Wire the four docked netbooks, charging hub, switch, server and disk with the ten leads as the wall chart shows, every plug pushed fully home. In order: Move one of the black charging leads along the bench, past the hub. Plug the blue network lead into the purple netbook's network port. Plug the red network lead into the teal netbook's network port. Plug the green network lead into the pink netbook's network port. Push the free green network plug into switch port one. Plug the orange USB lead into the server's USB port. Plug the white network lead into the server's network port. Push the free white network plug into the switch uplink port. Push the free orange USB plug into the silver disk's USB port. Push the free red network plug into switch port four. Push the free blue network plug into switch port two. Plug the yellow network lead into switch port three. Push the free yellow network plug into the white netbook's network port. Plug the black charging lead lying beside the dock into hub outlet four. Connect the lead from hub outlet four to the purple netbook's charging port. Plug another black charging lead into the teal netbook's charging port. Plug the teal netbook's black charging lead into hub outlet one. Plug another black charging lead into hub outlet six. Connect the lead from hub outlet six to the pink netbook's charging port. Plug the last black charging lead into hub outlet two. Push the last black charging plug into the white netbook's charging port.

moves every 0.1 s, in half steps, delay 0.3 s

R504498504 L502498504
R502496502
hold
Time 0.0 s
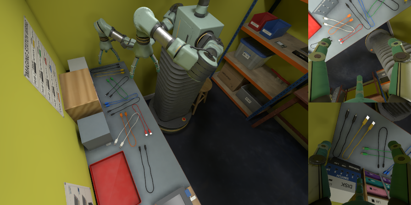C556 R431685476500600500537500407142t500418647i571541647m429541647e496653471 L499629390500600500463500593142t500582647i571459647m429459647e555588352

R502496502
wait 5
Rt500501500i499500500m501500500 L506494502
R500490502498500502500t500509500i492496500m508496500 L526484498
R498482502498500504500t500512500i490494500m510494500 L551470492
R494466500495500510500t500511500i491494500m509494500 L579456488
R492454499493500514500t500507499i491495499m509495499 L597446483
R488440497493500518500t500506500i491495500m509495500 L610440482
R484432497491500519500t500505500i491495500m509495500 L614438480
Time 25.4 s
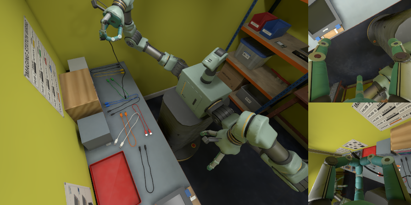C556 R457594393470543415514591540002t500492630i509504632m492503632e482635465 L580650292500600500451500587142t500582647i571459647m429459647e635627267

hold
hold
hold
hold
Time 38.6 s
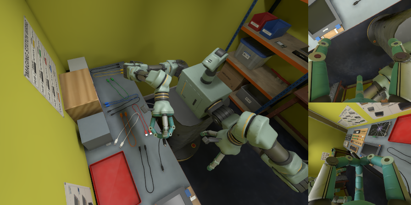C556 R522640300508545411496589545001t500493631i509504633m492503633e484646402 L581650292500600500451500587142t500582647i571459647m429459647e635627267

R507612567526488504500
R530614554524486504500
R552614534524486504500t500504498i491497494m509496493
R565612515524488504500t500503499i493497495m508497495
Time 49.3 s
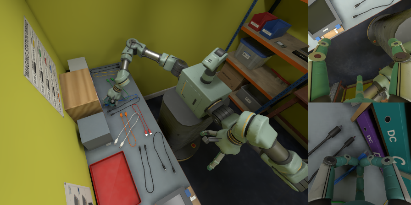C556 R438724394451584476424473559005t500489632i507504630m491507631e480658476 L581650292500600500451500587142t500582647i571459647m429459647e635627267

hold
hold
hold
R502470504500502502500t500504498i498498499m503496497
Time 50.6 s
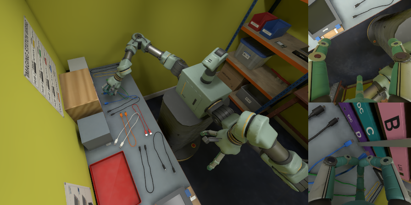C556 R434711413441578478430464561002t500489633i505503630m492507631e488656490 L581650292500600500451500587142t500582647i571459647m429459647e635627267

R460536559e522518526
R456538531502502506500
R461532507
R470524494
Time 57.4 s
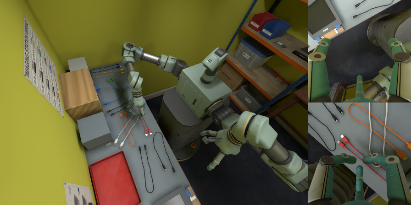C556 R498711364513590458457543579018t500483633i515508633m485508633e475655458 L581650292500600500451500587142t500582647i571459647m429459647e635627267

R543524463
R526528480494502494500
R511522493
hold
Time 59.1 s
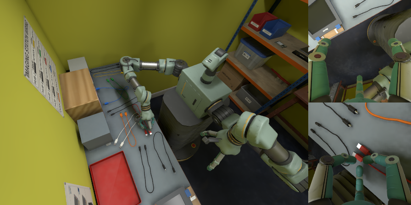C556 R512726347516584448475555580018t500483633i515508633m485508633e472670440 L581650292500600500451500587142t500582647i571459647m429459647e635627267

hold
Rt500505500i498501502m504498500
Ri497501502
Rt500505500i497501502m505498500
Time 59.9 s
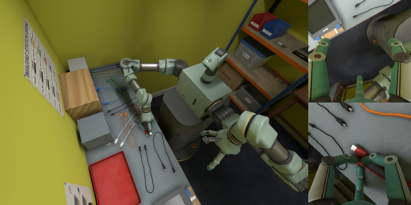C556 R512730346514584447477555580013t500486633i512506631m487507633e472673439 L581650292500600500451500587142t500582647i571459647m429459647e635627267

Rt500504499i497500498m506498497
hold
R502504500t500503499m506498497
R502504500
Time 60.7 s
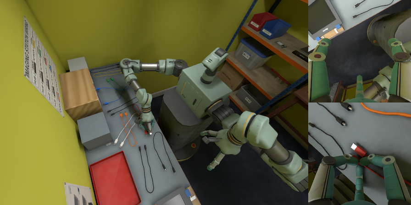C556 R513730346515584447477555581008t500488631i509504631m488506632e472673439 L581650292500600500451500587142t500582647i571459647m429459647e635627267

R502482502t500501500
R502474502
R502466502t500500501i499500500m502499499
R502462502
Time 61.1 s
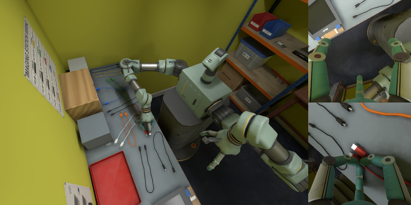C556 R513730346515584447478555581007t500489631i509504631m489506632e472673439 L580650292500600500451500587142t500582647i571459647m429459647e635627267

R500460502
R500464502i498500499m502499499
R500472502
hold
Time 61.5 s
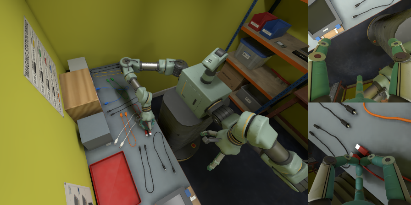C556 R513726346515584447478555581006t500489631i509504631m490505632e472670439 L581650292500600500451500587142t500582647i571459647m429459647e635627267

hold
hold
hold
hold
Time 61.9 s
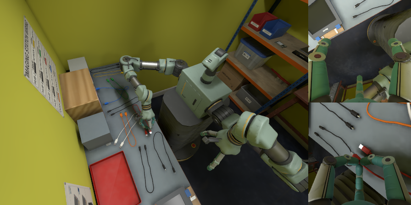C556 R513721346515584447478555581006t500489632i509504631m490505632e472667439 L581650292500600500451500587142t500582647i571459647m429459647e635627267

hold
R502498504
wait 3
R498468506498506500500t500502499i497499498m503499498
R489438515498512500500i495498497m505498497
R467422540496522500500t500503498i494498497m506497497
R443430566496530500500t500503498i493497496m507497496
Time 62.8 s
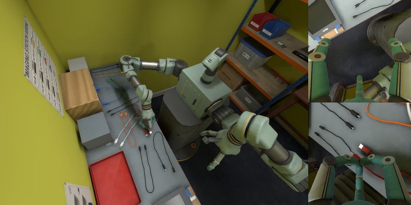C556 R513721346515584447478555581006t500489632i509504631m490505632e472667439 L581650292500600500451500587142t500582647i571459647m429459647e635627267

R421452591494538500500t500504498i492496495m508496495e517478626
R410470602492542499500m509497495
R408484606492546499500
R408488606492548499500t500504499i491496494m509496494
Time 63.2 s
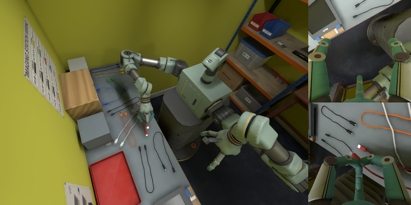C556 R506710352508583444488556582003t500491630i509503631m491504631e472661447 L581650292500600500451500587142t500582647i571459647m429459647e635627267

R410490602492548499500t500505497i489496492m511496492
R413492600492550499500t500504498i490496493m510496493
R415492596492550501500t500505497i489495492m511495492
R417492594492550503500t500504498i490496493m510496493
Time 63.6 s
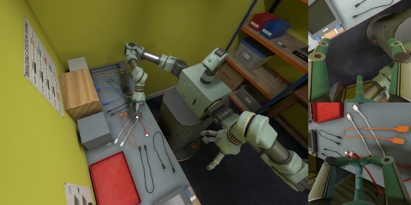C556 R491707369493580440509560579002t500492630i509503632m491503632e477661470 L580650292500600500451500587142t500582647i571459647m429459647e635627267

R417494592494548504500i490496494e550508580
R417494592494548504500
R417492592494550504500
R417492594494550506500
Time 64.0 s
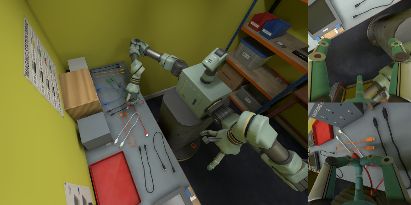C556 R476706385476577441530564571001t500493630i509503632m491503632e486665488 L580650292500600500451500587142t500582647i571459647m429459647e635627267

R415492596494550506500
R413492596494550506500
R411492600494550506500
R406492602495548508500
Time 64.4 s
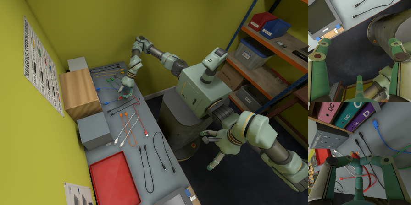C556 R462705400459574447547567557001t500493630i508503633m491503633e494666500 L580650292500600500451500587142t500582647i571459647m429459647e635627267

R406494602495546508500
R405496597498542506500
R406500583498538506500
R411508566498530506500
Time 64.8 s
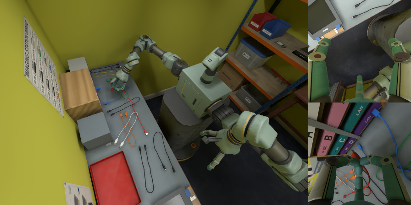C556 R446704417443571458558571540001t500493630i508503633m491503632e501668507 L580650292500600500451500587142t500582647i571459647m429459647e635627267

R421518540500522504500i490496493m510496493
R432524519500514504500
R448526502500508502500e474500476 Le496500500
R462522493
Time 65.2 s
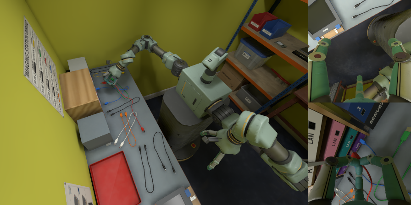C556 R430705430434568469563573527001t500493630i508503633m491503632e504669510 L580650292500600500451500587142t500582647i571459647m429459647e635627267

R478512492
hold
R500500500
R502498500
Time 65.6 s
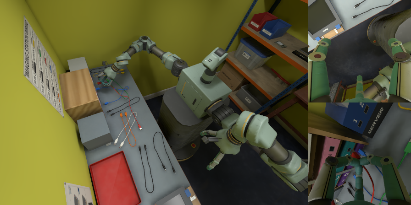C556 R422709431432568472564573523001t500493630i508503633m491503632e501669507 L580650292500600500451500587142t500582647i571459647m429459647e635627267

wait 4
R504496500
hold
hold
hold
R502496500500498500500
R500496500494492500500
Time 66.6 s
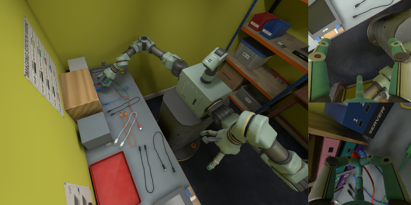C556 R421710431432568472564573523001t500493630i508503633m491503632e500669506 L580650292500600500451500587142t500582647i571459647m429459647e635627267

R498496500490484499500
R496496500488482499500
R496496500488484499500
R496496498
R496498498
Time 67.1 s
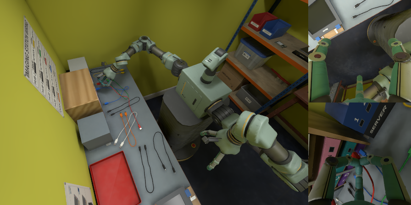C556 R421710430433567468563574524001t500493630i508503633m491503632e501670507 L580650292500600500451500587142t500582647i571459647m429459647e635627267

R496498496
R498498494
R498498494
R498498496
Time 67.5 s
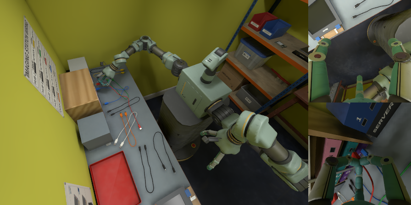C556 R420710430436566461562575525001t500493630i508503633m491503632e502670508 L580650292500600500451500587142t500582647i571459647m429459647e635627267

R496496496t500505497i489495492m511495492
R494494498t500506497i488494491m512495491
R492494495t500507496i487493490m513494490
R488494495
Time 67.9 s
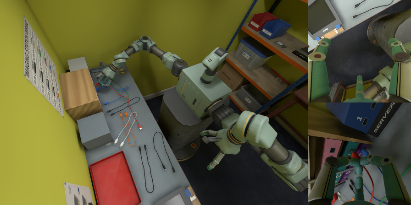C556 R419710429436566460562575525001t500493630i508503633m491503632e501670508 L580650292500600500451500587142t500582647i571459647m429459647e635627267

R486496493500498502500
R483496491
R483496489
R481496487
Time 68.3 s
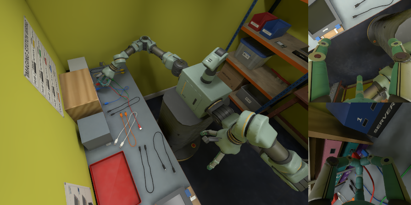C556 R419710430436566461562574525000t500494630i508504633m492505633e501670507 L581650292500600500451500587142t500582647i571459647m429459647e635627267

R481496485
R479496482
R479494482
R477496480
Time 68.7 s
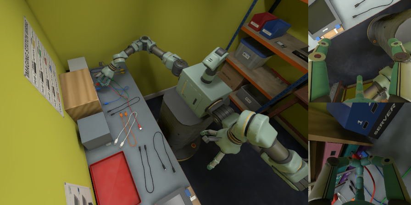C556 R418710430436566460562575525001t500495630i509506633m492506632e500670507 L581650292500600500451500587142t500582647i571459647m429459647e634627267

R475496480
R474496478
R500500496500500500500
hold
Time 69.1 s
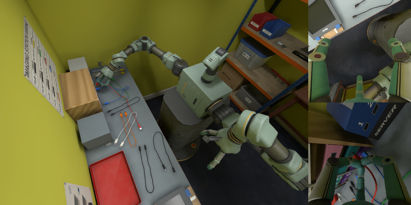C556 R417710430436566460562574525002t500496628i510506633m493508631e500670506 L581650293500600500451500587142t500582647i571459647m429459647e634627267

hold
hold
hold
R497496492
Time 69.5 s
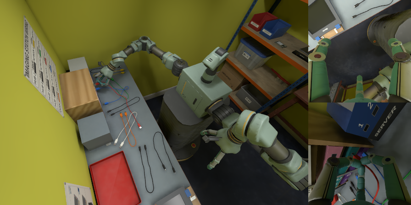C556 R417710430437567460562574525001t500496629i511504633m494508631e500670506 L581650292500600500451500587142t500582647i571459647m429459647e635627267

hold
hold
hold
hold
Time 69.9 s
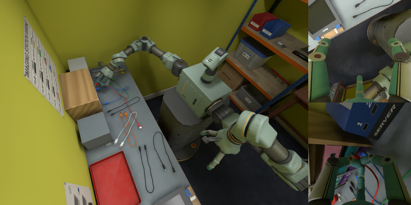C556 R417710430437567461563574525001t500496629i511504634m494508631e500670506 L581650292500600500451500587142t500582647i571459647m429459647e635627267

hold
R499496492
R503492490
R505490486
R505488484
R503488484
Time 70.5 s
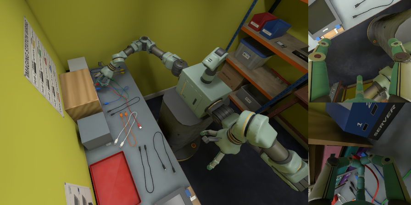C556 R417710430437567461563574525001t500496629i511504634m494508631e500670506 L580650292500600500451500587142t500582647i571459647m429459647e635627267

R497490484
R491492485
R487494485
R485494483
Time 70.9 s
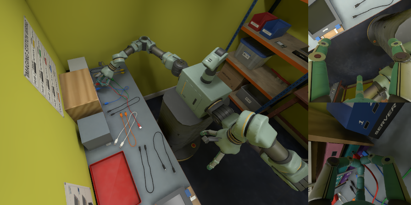C556 R418709429437567461563574525001t500496629i511504634m494507632e500670506 L580650292500600500451500587142t500582647i571459647m429459647e635627267

R483496481
R481496479
R480496476
R476496474
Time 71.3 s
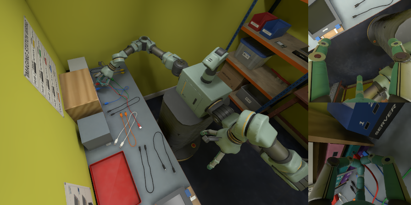C556 R417709430437567461563574524001t500496629i511504634m494508632e499670506 L581650293500600500451500587142t500582647i571459647m429459647e635627267

R500498496500500500500 B500500500
hold
hold
R500498494
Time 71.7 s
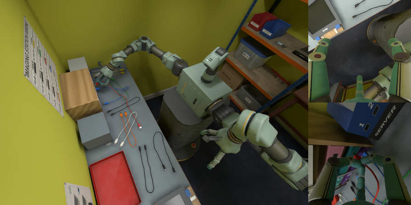C556 R416709430437567461564573524002t500497628i512505633m495509630e499670505 L581650293500600500451500587142t500582647i571459647m429459647e634627267

hold
hold
Ri482493488
hold
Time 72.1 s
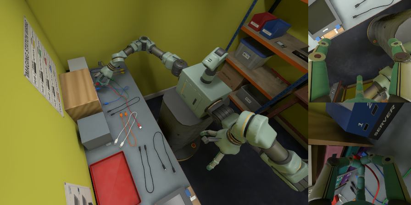C556 R417709430437568462564573524001t500496629i512504634m495508631e500670506 L580650292500600500451500587142t500582647i571459647m429459647e635627267

hold
R501496492
R503494490
R505492488
R505492486
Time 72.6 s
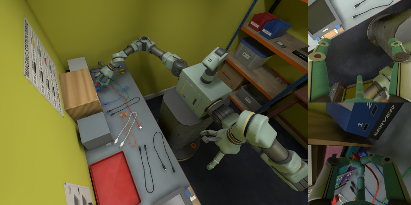C556 R417709430437568462564573524001t500496629i511503634m494507631e500670506 L580650292500600500451500587142t500582647i571459647m429459647e635627267

R503492484
R497494484
R491494485
R487494485
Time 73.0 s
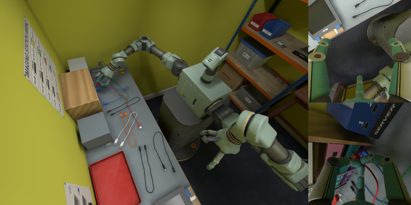C556 R418709430437568462564573524001t500496629i511503634m494507632e500670506 L580650292500600500451500587142t500582647i571459647m429459647e635627267

R485496483
R483496481
R481496479
R480496476
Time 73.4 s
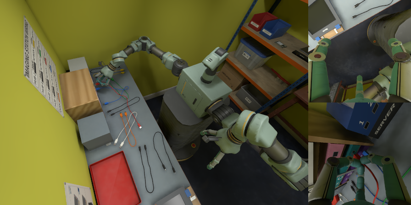C556 R418709430437568462564573524001t500496629i511504634m494507632e499670506 L581650293500600500451500587142t500582647i571459647m429459647e634627267

R478496474
R498498496500500500500 B500500500
hold
hold
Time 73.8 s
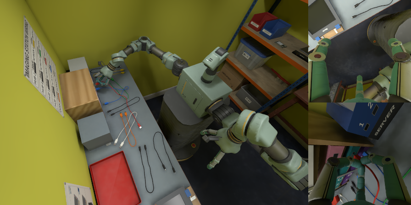C556 R417709430437568462565573523002t500497629i512505634m494508631e499670505 L581650293500600500451500587142t500582647i571459647m429459647e634627267

hold
hold
R499498492
hold
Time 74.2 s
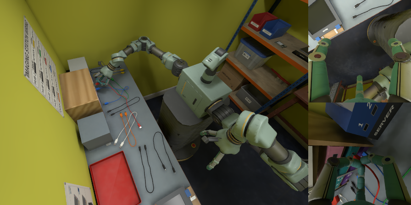C556 R417709430437569463565572523001t500496629i511504634m494508631e499670505 L580650292500600500451500587142t500582647i571459647m429459647e634627267

hold
hold
hold
hold
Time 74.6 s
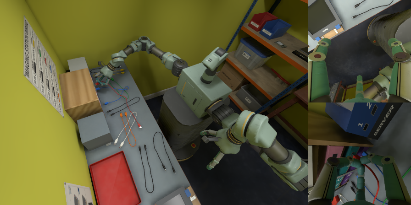C556 R417709430437568463565572523001t500496629i511503634m494508631e499670506 L580650292500600500451500587142t500582647i571459647m429459647e634627267

R501496490
R505494488
R505492486
R503492484
R499494486
R493494485
R489496485
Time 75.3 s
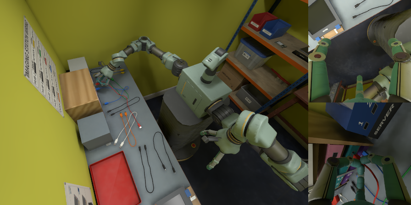C556 R418709430437568463565572523001t500496629i511503634m494507632e499670506 L580650292500600500451500587142t500582647i571459647m429459647e634627267

R485496483
R483496481
R481496479
R480498476
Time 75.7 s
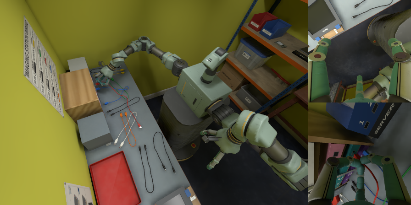C556 R418708429437569463565572523001t500496629i511504634m494507632e499670505 L580650293500600500451500587142t500582647i571459647m429459647e634627267

R478498476
R476498474
R476498472
R500500494500500500500 B500500500
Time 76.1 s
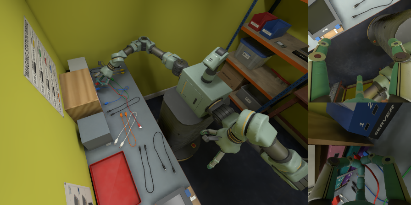C556 R417708430437569463566572523002t500496629i512504633m494508631e498670504 L581650293500600500452500587142t500582647i571459647m429459647e634627267

hold
hold
hold
hold
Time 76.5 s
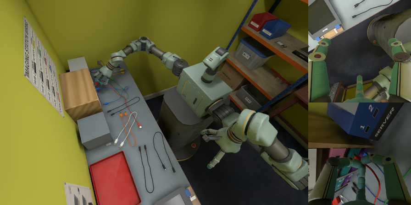C556 R416708430437569463566572523002t500497628i513504633m495509630e498670504 L581650293500600500452500587142t500582647i571459647m429459647e634627267

hold
hold
R500498494
R504498496
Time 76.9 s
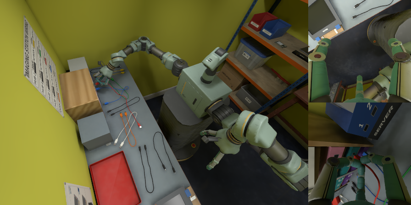C556 R417708430438569464566571522001t500496629i512503634m495508631e498670505 L580650292500600500451500587142t500582647i571459647m429459647e634627267

R508498499
R510498503
hold
Rt500504498i484495489m509491493
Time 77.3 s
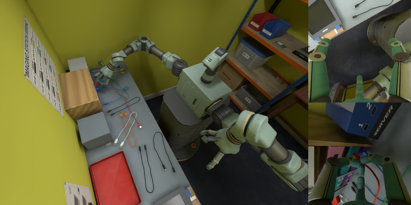C556 R417708430438569464566572523001t500496629i512503634m494507631e499670505 L580650292500600500452500587142t500582647i571459647m429459647e634627267

Rt500503499i486497491m508492494
hold
Ri486496490
hold
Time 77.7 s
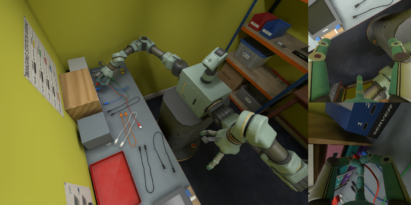C556 R418709430437569463566572523001t500495630i511502635m494506632e500670506 L580650292500600500451500587142t500582647i571459647m429459647e635627267

hold
R510496503
R516496507
R516496507498506502500
